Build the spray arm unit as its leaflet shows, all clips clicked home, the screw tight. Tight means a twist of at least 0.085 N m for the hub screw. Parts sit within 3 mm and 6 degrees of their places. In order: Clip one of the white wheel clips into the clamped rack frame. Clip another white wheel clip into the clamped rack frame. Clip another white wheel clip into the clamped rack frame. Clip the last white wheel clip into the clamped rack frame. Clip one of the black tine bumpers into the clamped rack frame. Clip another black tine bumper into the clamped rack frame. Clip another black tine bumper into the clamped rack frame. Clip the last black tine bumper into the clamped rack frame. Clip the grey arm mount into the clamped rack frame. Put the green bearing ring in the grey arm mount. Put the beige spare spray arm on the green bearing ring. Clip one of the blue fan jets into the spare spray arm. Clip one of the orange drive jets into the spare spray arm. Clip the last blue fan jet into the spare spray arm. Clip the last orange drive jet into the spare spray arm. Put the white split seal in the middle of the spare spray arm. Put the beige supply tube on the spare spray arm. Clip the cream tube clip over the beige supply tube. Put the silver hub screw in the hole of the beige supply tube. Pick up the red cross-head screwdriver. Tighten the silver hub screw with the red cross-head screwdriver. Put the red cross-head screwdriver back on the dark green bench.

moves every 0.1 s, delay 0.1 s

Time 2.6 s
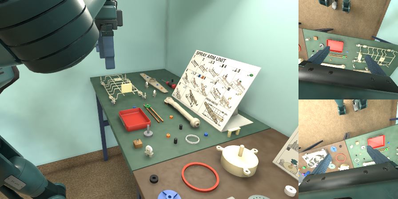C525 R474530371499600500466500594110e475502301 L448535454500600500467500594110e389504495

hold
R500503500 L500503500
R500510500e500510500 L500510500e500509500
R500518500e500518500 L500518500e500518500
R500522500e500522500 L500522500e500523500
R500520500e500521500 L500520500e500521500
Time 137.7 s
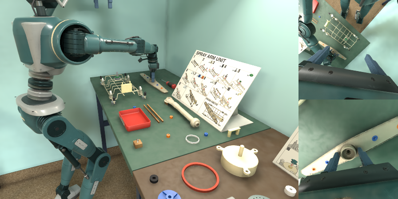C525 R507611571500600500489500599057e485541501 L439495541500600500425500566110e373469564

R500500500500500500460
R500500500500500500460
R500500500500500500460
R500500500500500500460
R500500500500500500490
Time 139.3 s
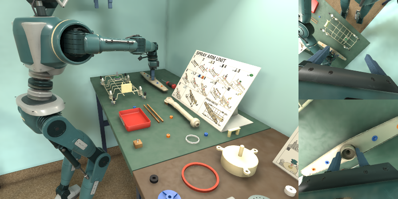C525 R507605571500600500489500599044e487538500 L439495541500600500425500566110e373469564

R497476499500505500500
R494480498500510500500
R491483497500514500500
R489487496500517500500
R488488497500519500500e505488494
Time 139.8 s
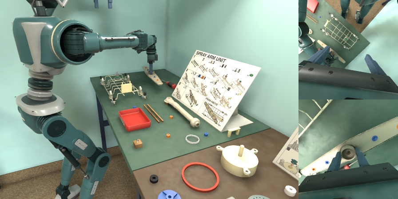C525 R504595569500600500509500600044e490532496 L439495541500600500425500566110e373469564

R489489496500520500500e505489494
R488489496500519500500
R488490496500519500500
R488491497500519501500
R489492497500519501500
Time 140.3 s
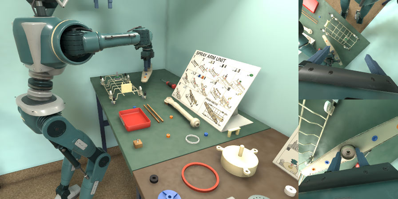C525 R498591568500600500540500591044e491529494 L439495541500600500425500566110e373469564

R488492496500519500500
R488492496500519500500
R489491496500519500500
R489491496500520500500
R488491496500519500500
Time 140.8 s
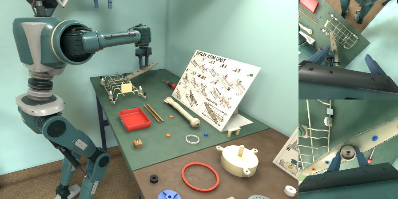C525 R492586566500600500570500572044e493526492 L439495541500600500425500566110e373469564

R488492496500519500500
R488492496500519500500
R488492496500519500500
R488492496500519500500
R488492496500520501500
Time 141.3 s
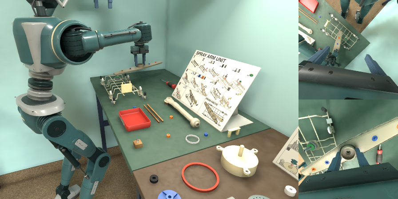C525 R485582564500600500592500540044e493523490 L439495541500600500425500566110e373469564

R488493497501520501500
R489495497501519500500
R488497496500519500500
R488499496500519500500
R488500496500519500500
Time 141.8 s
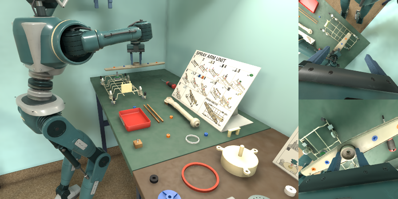C525 R479580562500600500600500508044e494521489 L439495541500600500425500566110e373469564

R488500496500519500500
R488499496500519500500
R489499496500519500500e499494501
R489499496500519500500
R488499497500520501500
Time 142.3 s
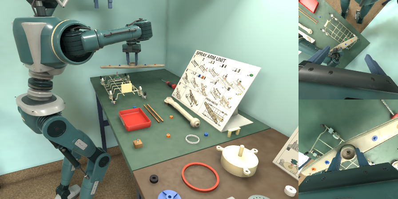C525 R473580560501600500595499470044e494519488 L439495541500600500425500566110e373469564

R487499497500519501500
R488499497500519500500
R488499496500519500500
R488499496500519500500
R488499496500520500500
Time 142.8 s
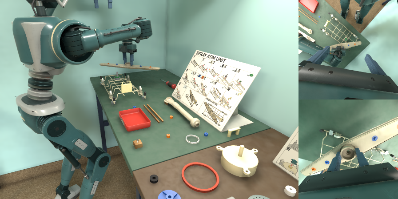C525 R467580558500600500581500441044e493518489 L439495541500600500425500566110e373469564

R489499496500519500500
R488499496500519500500
R488499496500519500500
R488499496500519500500
R489499496500519500500
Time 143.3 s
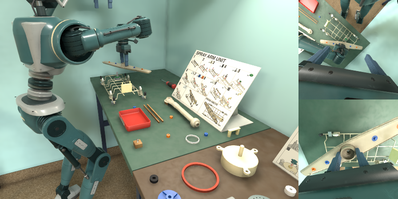C525 R461579556500600500555499416044e493517489 L439495541500600500425500566110e373469564

R488499496500520501500
R488499496500520501500
R489500497500518500500e498493501
R493500498500511500500e498494501
hold
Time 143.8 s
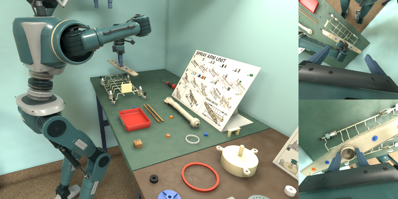C525 R455579554500600500523500403044e492515490 L439495541500600500425500566110e373469564

hold
hold
R495500499500508500500
R490501497501516500500
R488501496501518500500
R490502496500517500500
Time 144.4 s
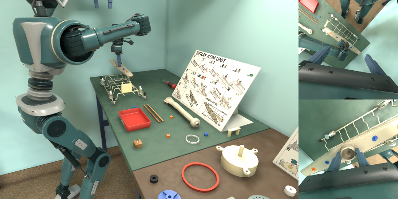C525 R452580553500600500508500400044e491514491 L439495541500600500425500566110e373469564

R492505497499513500500
R495507499500508500500
R498506499500504500500
R499504499
R499502500
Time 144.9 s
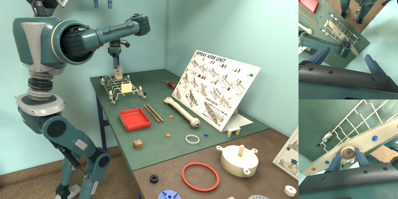C525 R449582552500600500490500400044e491515492 L439495541500600500425500566110e373469564

hold
hold
hold
R500501500
R500503500500500501500
R499505500499500502500
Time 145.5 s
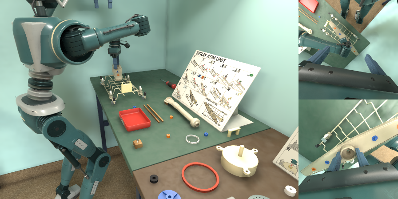C525 R449583552500600500491500400044e491515492 L439495541500600500425500566110e373469564

R500505500
R500506500
R500506500
R500505500
R500505500
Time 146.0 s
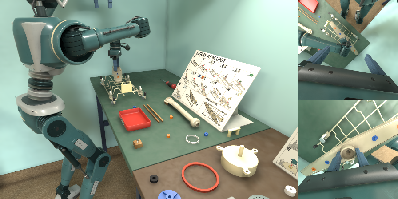C525 R449586552498600499490499400044e491517492 L439495541500600500425500566110e373469564

R500505500
R500505500
R500505500
R499506500
R499506500
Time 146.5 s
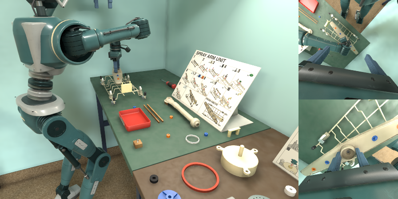C525 R449589552499600499490499400044e491519493 L439495541500600500425500566110e373469564

R500505500
R500505500
R500505500
R500505500
R500505500
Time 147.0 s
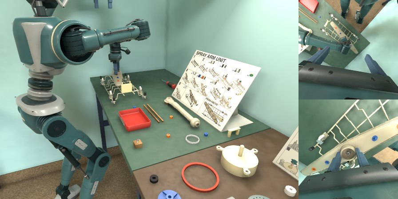C525 R449592552498600499490499400044e491520493 L439495541500600500425500566110e373469564

R500504500
R500502500
hold
hold
R500502500500500500514
R500502500500500500511
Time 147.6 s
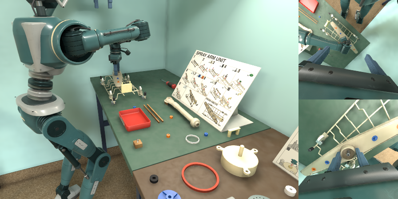C525 R449593552499600499490499400044e491521493 L439495541500600500425500566110e373469564

hold
R500500500
R500498500
R500496500
R500493500
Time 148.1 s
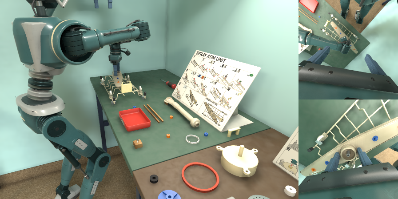C525 R449594552499600499490499400055e491521493 L439495541500600500425500566110e373469564

R500489500
R502486498500500500473
R505485494
R512487485
R521491474
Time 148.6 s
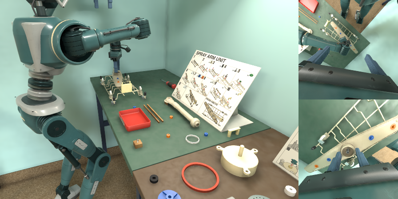C525 R450588551499600499490499400040e492518491 L439495541500600500425500566110e373469564

R529494465
R533497459
R534498457500500499500e516496446
R535498457
R535498457
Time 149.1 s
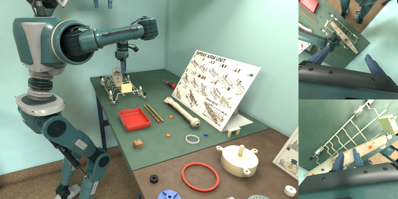C525 R464585533499600500490499400028e500517469 L439495541500600500425500566110e373469564

R535498456
R536499455
R535502456
R535505457
R535506456
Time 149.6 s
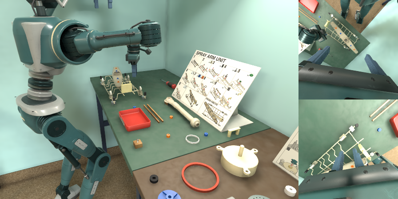C525 R484585508499600500491500400028e501522433 L439495541500600500425500566110e373469564

R535507456
R535508456
R536509456
R535509457499500499500
R535508457
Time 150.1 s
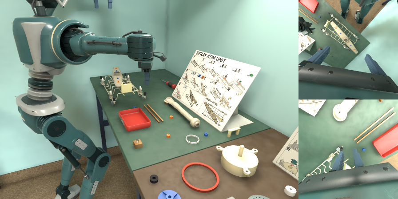C525 R500588487499600500491500400028e493527413 L439495541500600500425500566110e373469564

R535508457
R534508457
R534508457
R534508457e485507485
R535508457e487508489
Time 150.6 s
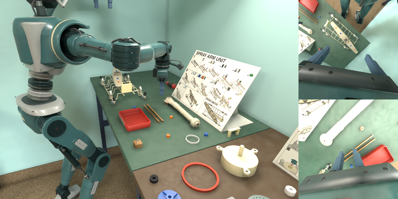C525 R520593462499600500491500400028e481532398 L439495541500600500425500566110e373469564

R535508456
R534508457
R534509457
R534508458
R535508457
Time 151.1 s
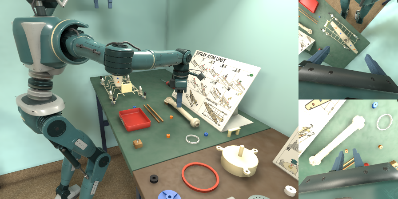C525 R538598439499600500491500400028e479533395 L439495541500600500425500566110e373469564

R535509458
R534510459
R531512462
R526514468
R519516477
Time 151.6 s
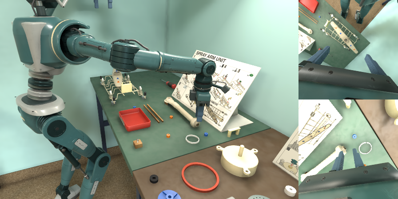C525 R554602419499600500490500400028e483531400 L439495541500600500425500566110e373469564

R512514488
R505509496
R501505500
R500502500
hold
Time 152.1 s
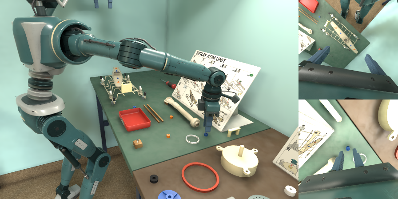C525 R559608412500600500490500400028e488531406 L439495541500600500425500566110e373469564

hold
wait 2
R500505501
R500511501
R500516501
R501517501
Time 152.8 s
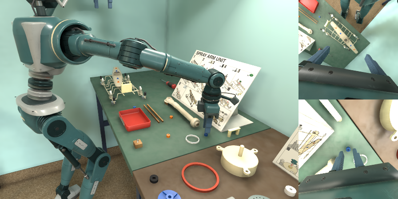C525 R559610412500600500490500400028e489531407 L439495541500600500425500566110e373469564

R500513500
R500507500
R500503500
hold
hold
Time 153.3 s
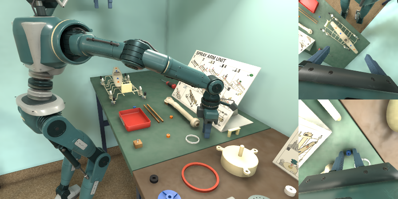C525 R559616412500600500490500400028e490532409 L439495541500600500425500566110e373469564

R500499500501500500472
hold
hold
hold
hold
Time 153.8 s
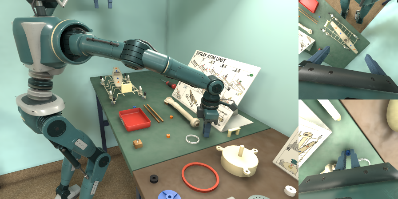C525 R559616412500600501490501400014e490532409 L439495541500600500425500566110e373469564

hold
R500497500
R500492500
R500484500
R500479500
R497476504
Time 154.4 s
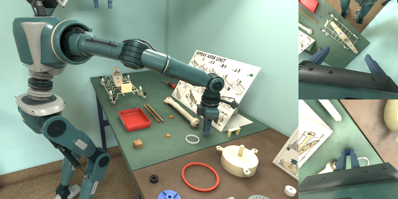C525 R559612413500600501490501400014e489532407 L439495541500600500425500566110e373469564

R493475509
R486478519
R479483529
R473488538
R470492543e490504491
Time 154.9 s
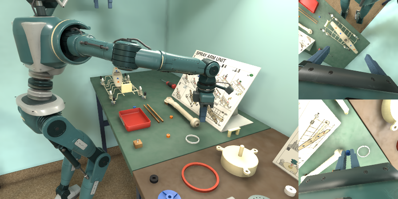C525 R552600422500600501491501400014e482531398 L439495541500600500425500566110e373469564

R468495544e493505494
R468496545
R468496545
R468496544
R468495544
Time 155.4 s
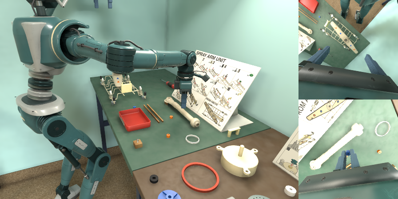C525 R538598443500600500491500400014e480532397 L439495541500600500425500566110e373469564

R468495545
R468496545
R468495545
R469495544
R468495545
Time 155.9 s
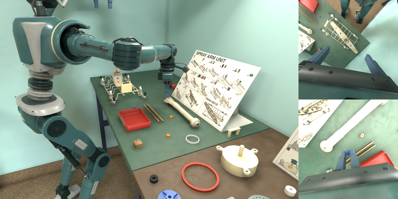C525 R521595467500600500491500400014e485531402 L439495541500600500425500566110e373469564

R468495545
R468495545e519491531 Le501500500
R468496544e519489534
R469495544e518488537
R468495544
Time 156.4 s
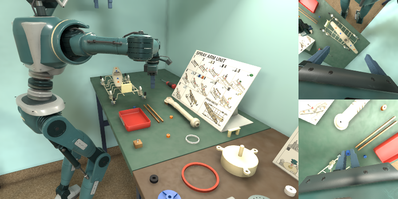C525 R503592493500600500491500400014e497526421 L439495541500600500425500566110e373469564

R468495545
R468495545
R468495544
R468495545
R468495544e502492551
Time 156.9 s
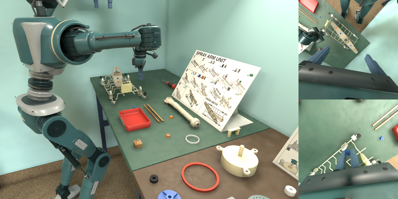C525 R486589516500600499490499400014e503522448 L439495541500600500425500566110e373469564

R468495544e498492552
R468495544e494494552
R467495544e490496552
R468495544e486496551
R468495544
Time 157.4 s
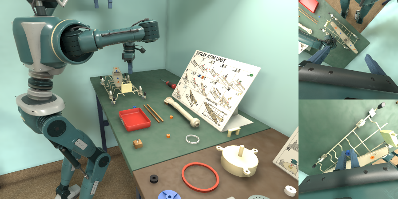C525 R471587537500600499490499400014e501519470 L439495541500600500425500566110e373469564

R467496545
R468498544
R468500543
R470503541
R472506538
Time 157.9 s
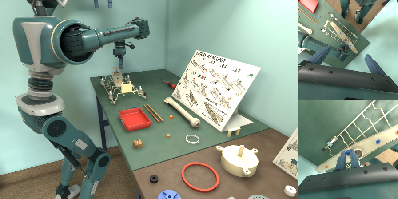C525 R454585561500600499490499400014e489519496 L439495541500600500425500566110e373469564

R480509529
R488510518
R495508508
R499505502
R500503500
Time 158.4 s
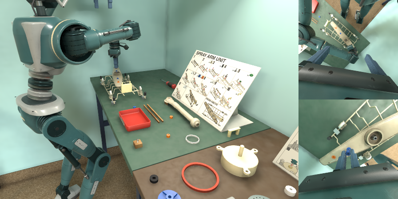C525 R445589574500600499490499400014e479522509 L439495541500600500425500566110e373469564

R500502500500500501500
hold
hold
hold
R500501498
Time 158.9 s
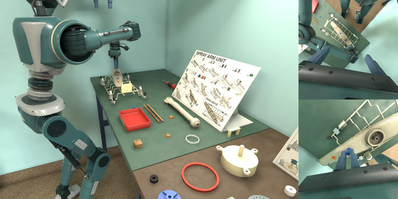C525 R445590574499600500490500400014e479523508 L439495541500600500425500566110e373469564

R500504497
R500505498
R500505500
R500504500
R500504500
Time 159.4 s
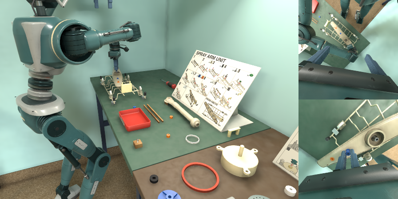C525 R445592573499600500491499400014e479524508 L439495541500600500425500566110e373469564

R500504500
R500504500
R500504500498500499500
R500505500496500499500
R500505500494500499500
